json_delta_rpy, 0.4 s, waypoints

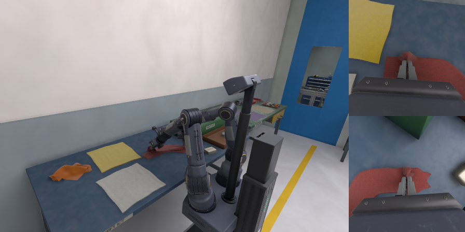R 432 -106 851, 18 -23 -96, -78 -63 0, 3. L 544 118 851, 63 0 -78, 0 -100 0, 3. Base. Camera -379 867 1523, 65 -68 -33, -70 -71 6

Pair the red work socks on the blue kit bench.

{"right": {"position": {"x": -9.0, "y": 3.8, "z": -22.4}, "rotation": {"roll": 0.2, "pitch": -0.3, "yaw": 0.1}, "grip": 0.01}, "left": {"position": {"x": -8.0, "y": 3.5, "z": -22.7}, "rotation": {"roll": 0.3, "pitch": 0.2, "yaw": 0.1}, "grip": 0.01}}
